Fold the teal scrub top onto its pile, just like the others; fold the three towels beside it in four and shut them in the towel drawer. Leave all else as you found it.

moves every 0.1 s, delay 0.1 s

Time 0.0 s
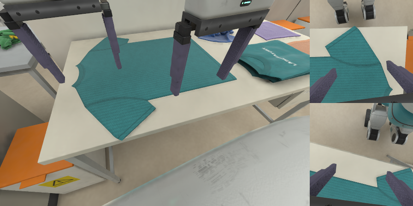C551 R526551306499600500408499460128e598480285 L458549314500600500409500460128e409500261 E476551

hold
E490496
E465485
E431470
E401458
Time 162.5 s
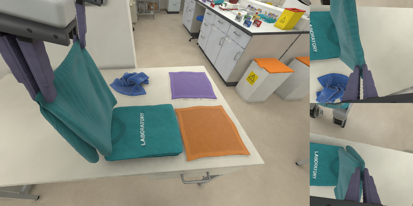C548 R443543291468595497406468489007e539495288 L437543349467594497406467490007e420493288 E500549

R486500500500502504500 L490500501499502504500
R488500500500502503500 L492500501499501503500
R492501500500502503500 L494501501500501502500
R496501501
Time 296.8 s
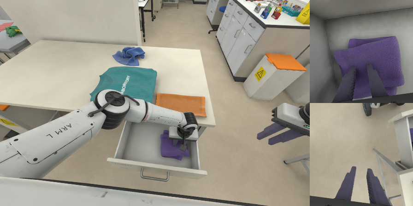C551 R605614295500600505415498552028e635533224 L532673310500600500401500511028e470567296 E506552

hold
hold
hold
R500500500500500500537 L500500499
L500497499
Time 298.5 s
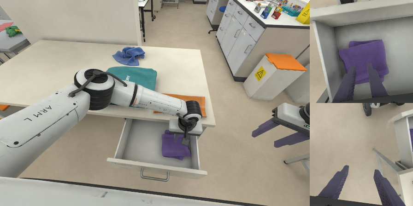C551 R605614295500600505415497552065e635533224 L529652308500600500401500511028e460554304 E506552

L471478499499499501500
L466478500499498501500
R499500501 L462479500500498500500
R498500503 L459479500500498500500
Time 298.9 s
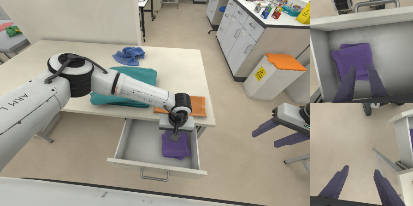C551 R605614295500600505415497552065e635533224 L517642308500600500400500510028e448546309 E506552

R494499508500498500500 L457480500499498501500
R489499512501496499500 L456480501499497501500
R485499517501495499500 L456481502
R481498521501494499500 L457483502500497500500
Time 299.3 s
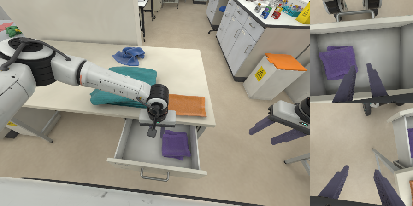C551 R602614298501600506413498550065e635532228 L498633308500600500400500506028e428538309 E506552

R478498525501493500500 L458485502500497501500
R475498527501493500500 L459487502499497501500
R474497529502492499500 L457487502499497501500
R472497529502492499500 L454487503500496501500
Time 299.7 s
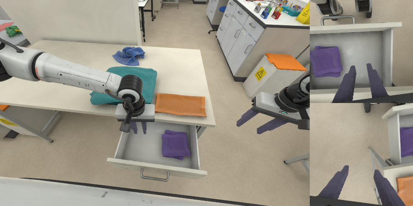C551 R592613308501600507409498541065e632528242 L480626309500600500400500502028e409533305 E506552

R470497530502492500500 L451487504500495501500e456488474
R470498530501492500500 L449488504500494500500
R471499529501493499500 L447488504499494500500
R472499527501494499500 L447488504499494501500
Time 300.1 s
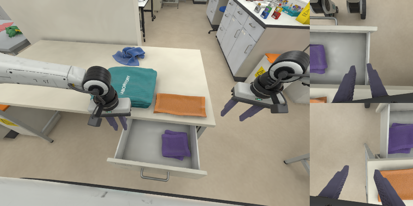C551 R578612323501600509404499528065e622525262 L456620311501600500400501493028e384529288 E506552

R473499523501495500500 L448489504500493501500
R474500522501496500500 L451490504500493501500
R473503521501496500500 L454491503500494501500
R472506520500497500500 L459492504500495501500
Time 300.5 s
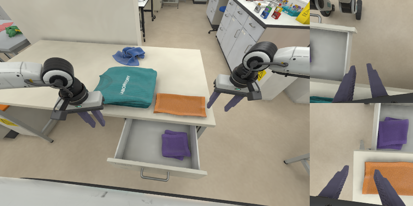C551 R568612332501600510402499522065e615525272 L436615312501600500401501485028e373529275 E506552

R470509520500497500500 L466494503500496501500
R468512521500497500500 L472495503500496501500
R467514521500497500500 L481497502
R467515520499497500500e466508522 L489498501
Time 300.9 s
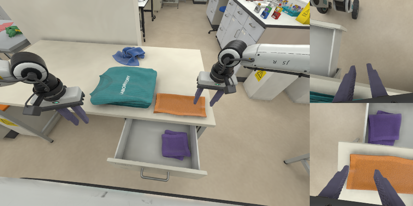C551 R555616341501600509401500517065e604528283 L421612313500600500402500478028e367531263 E506552

R469516518 L495499501
R472515516500498500500 L499500501500499500500
R476514514500498500500
R480512512
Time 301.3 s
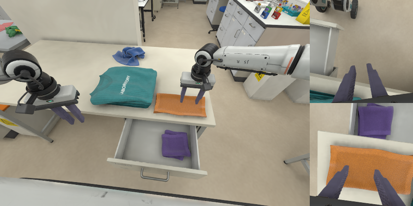C551 R541622349501600507401500513065e589532291 L418612314500600500403500477028e366532261 E506552

R485509509500499500500
R490505505
R496502503
hold
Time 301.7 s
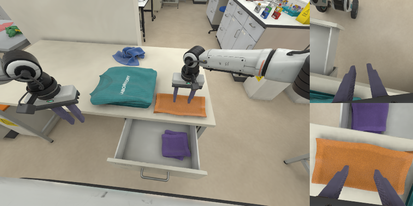C551 R534626353501600507401500512065e580536294 L418612314500600500403500477028e366532261 E506552

hold
hold
hold
R500501500
R500503500499500501500
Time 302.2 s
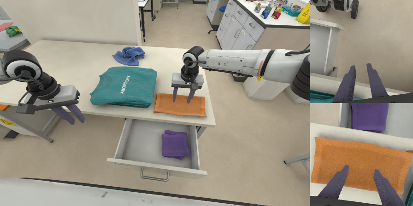C551 R534627353501600507401500512065e580536294 L418612314500600500403500477028e366532261 E506552

R500506500
R501507500498500500500
R501508501
R501509501498500500500
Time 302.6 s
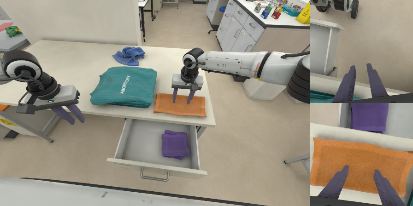C551 R534629353500600505401500512065e579538295 L418612314500600500403500477028e366532261 E506552

R501510501498500500500
R501510501498500500500
R501509501498500500500
R501508500
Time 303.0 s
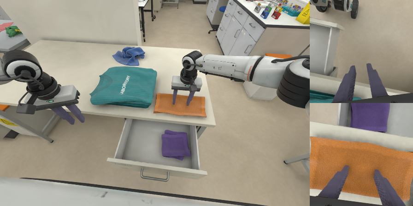C551 R534633354500600502401500512065e577541295 L418612314500600500403500477028e366532261 E506552

R500506500499500500500
R501504501
L500500500
hold
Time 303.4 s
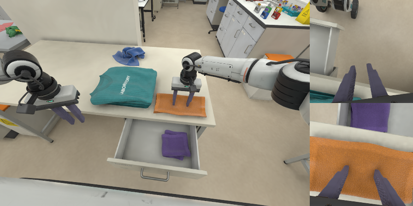C551 R535635354500600500401500512065e575543296 L418612314500600500403500477028e366532261 E506552

R500503500
hold
R501503500500500500490
R501503500500500500490
R501503500500500500490
R500503500500500500490
hold
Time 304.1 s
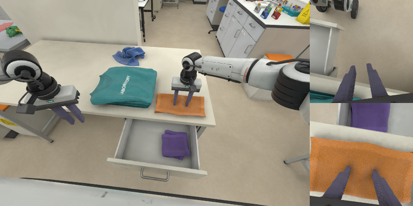C551 R535635354500600500401500512055e575543296 L418612314500600500403500477028e366532261 E506552

hold
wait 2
R501503500500500500487
hold
hold
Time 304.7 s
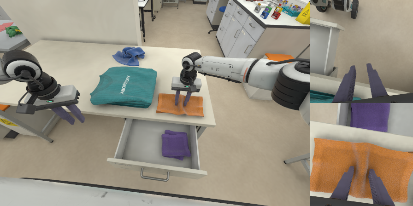C551 R535635354500600500401500512035e575543296 L418612314500600500403500477028e366532261 E506552

hold
R500503500500500500490
R500503500500500500490
R500503499499500500495
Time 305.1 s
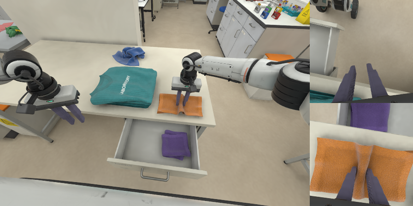C551 R535635354500600500401500512026e575543296 L418612314500600500403500477028e366532261 E506552

hold
hold
hold
hold
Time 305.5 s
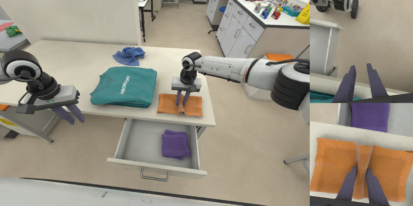C551 R535635354500600500401500512022e575543296 L418612314500600500403500477028e366532261 E506552

hold
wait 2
R501503500500500500490
R501503500500500500490
R500503500500500500492
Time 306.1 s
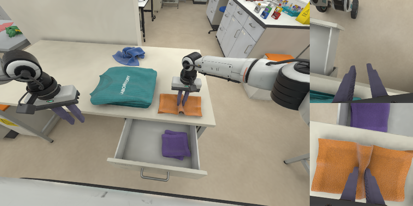C551 R535635354500600500401500512017e575543296 L418612314500600500403500477028e366532261 E506552

R500503500500500500492
R501503500500500500492
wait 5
R500501499
R500499499
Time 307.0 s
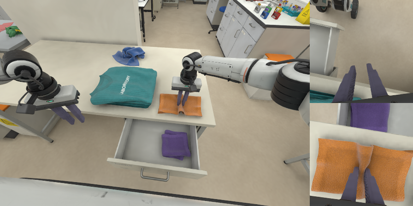C551 R535635354500600500401500512015e575543296 L418612314500600500403500477028e366532261 E506552

R500496500
R500491500
R500487500
R500484499
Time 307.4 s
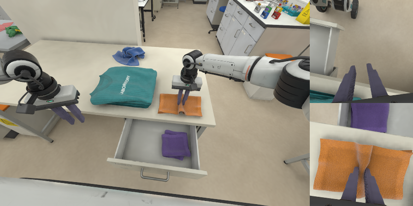C551 R535632354500600500401500512015e576542295 L418612314500600500403500477028e366532261 E506552

R500482499
R500479500
R500478499
R500478499
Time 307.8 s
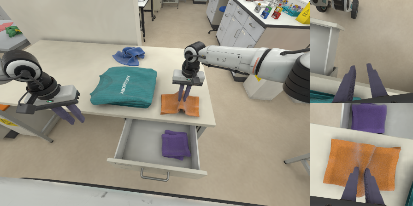C551 R535624354500600500401500512015e578537295 L418612314500600500403500477028e366531261 E506552

R500477499
R500477499
R500477499
R500477499
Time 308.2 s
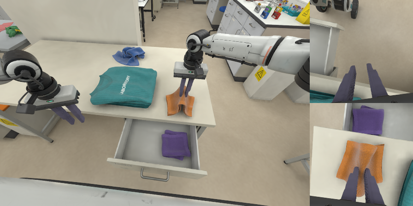C551 R535614353500600500401500512015e579532295 L418612314500600500403500477028e366532261 E506552

R500478499
R500480499
R500482500
R500483500
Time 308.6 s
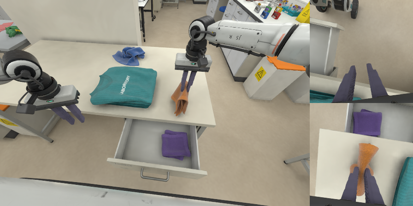C551 R535604353500600500401500512015e580527294 L418612314500600500403500477028e366532261 E506552

R500486500
R500489499
R500492500
R500495500e499494499
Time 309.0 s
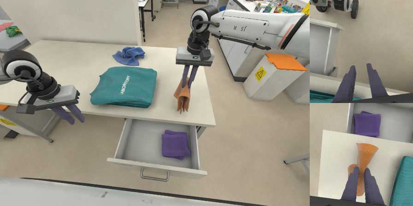C551 R535599353500600500401500512015e581524294 L418612314500600500403500477028e366532261 E506552

R500498500 Le501498501
hold
hold
hold
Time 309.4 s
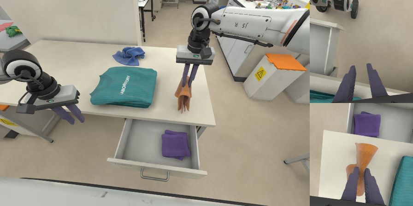C551 R535598353500600500401500512015e580523293 L418612314500600500403500477028e366531261 E506552

hold
hold
hold
hold
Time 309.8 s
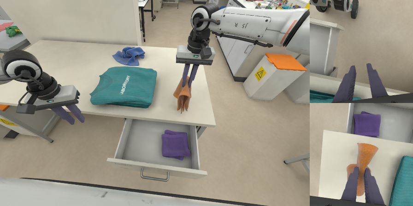C551 R535598353500600500401500512015e580523293 L418612314500600500403500477028e366531261 E506552

hold
hold
R498500496 L499500500
R496500491 L497499500500498500500
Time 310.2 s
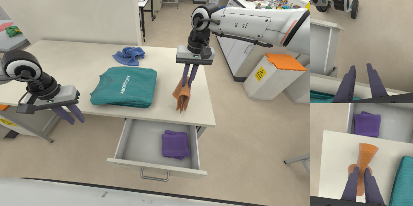C551 R535598353500600500401500512015e580523293 L418612314500600500403500477028e366531261 E506552

R494501484 L495498500500496500500
R492502477 L494497501500495500500
R489503472 L492497501500494500500
R487503468 L490496501500493500500
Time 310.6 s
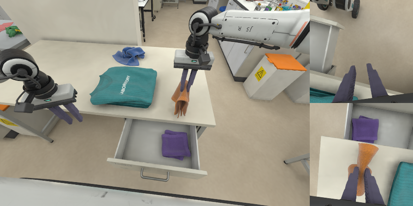C551 R531599343500600500401500512015e585521292 L415611314500600500405500470028e365531259 E506552

R485503465 L489496501500492500500
R484504463 L488495501500491500500
R483505463 L487495502500490500500
R482505465 L486495502500490500500
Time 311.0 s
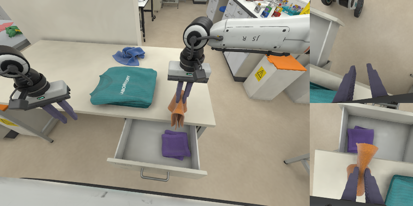C551 R524601327500600500401500512015e588519290 L410608315500600500410500457028e364532256 E506552

R482505468e496494500 L486495502500490501500
R482506472e493497502 L487495501500490501500
R483506478e492499503 L487495501500490500500
R483506484 L488496502500491500500
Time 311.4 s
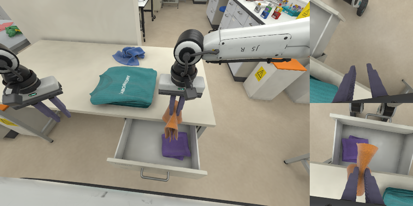C551 R516603315500600500401500512015e585518291 L404606315500600500417500444028e363533253 E506552

R482506489 L489496502500492500500
R481507493500499501500 L490496501500492500500
R479508496500499502500 L491497500500493500500
R476509497500500503500 L493498501500495500500
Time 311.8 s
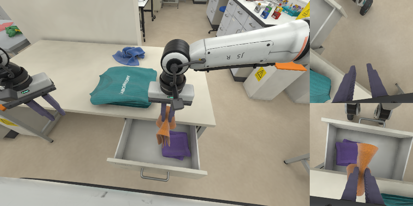C551 R509605312499600500401499511015e581519293 L400605316500600500424500435028e363533251 E506552

R474510497501500504500 L495498501500496500500
R473510498501500504500 L497499501
R472511498500500504500 L498499500
R472512499501500505500
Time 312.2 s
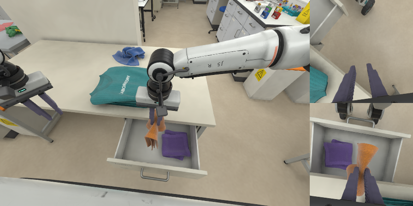C551 R497610311494600500401494512015e574522295 L398604316500600500427500431028e362533250 E506552

R472512499501500505500 L500500500
R474512499501500505500
R476513500501500506500
R478513500501500506500
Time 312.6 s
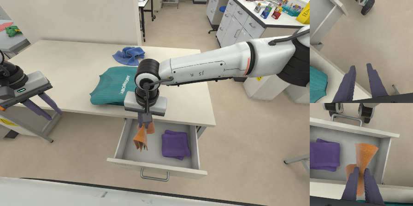C551 R486615310487599501401487511015e566528297 L398604316500600500427500432028e362533250 E506552

R482513501501500506500
R485513501501500506500
R488515501500500506500
R489515501500500506500
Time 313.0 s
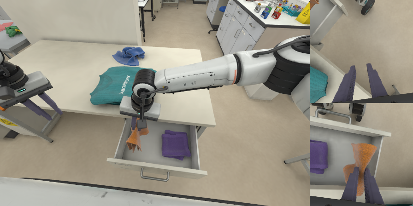C551 R477622310478597502403477511015e564535298 L398604316500600500427500432028e362533250 E506552

R490516501501500507500e502510500
R491517501501500508500e505511499 Le501500501
R492517502501500508500e509517498
R493517502501500508500e507517498
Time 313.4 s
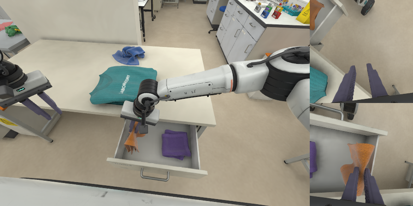C551 R474628311468595503406468511014e565539297 L398603316500600500427500432028e362534250 E506552

R494518501501500508493e510518497
R494517501502500509493e509517497
R495516501501500508493e510517496
R497514501501500508500
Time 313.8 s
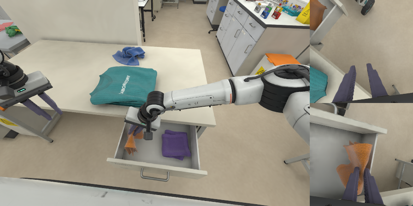C551 R471636311457590505411456510013e568546296 L398604316500600500427500432028e362533250 E506552

R498512502501500507500
R500511501501500506495
R502510500501501506495
R504509500501501506495
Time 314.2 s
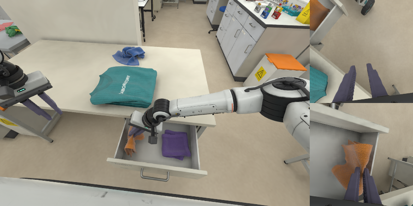C551 R470642312448585506415448509009e572553294 L398604316500600500427500432028e362533250 E506552

R505508499501500505500
R506507500501500505500
R507507500500500505500
R508508500500500504500
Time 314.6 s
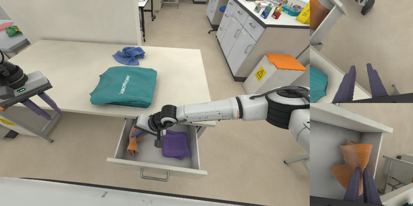C551 R473645312442581507420441509009e577557292 L398604316500600500427500432028e362533250 E506552

R508508500500500503500
R508508500501500503500
R509509499
R511510498500500502500
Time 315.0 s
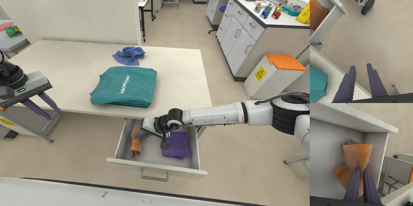C551 R476649312438578508422438509009e582560290 L398604316500600500427500432028e362533250 E506552

R512510499500500502500
R513510500500500502500
R513510499
R513511499
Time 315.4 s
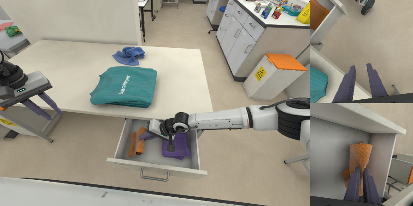C551 R482653311436577507424436509009e586562287 L398604316500600500427500432028e362533250 E506552

R512511499
R512510499
R513511499
R514512499500500499500
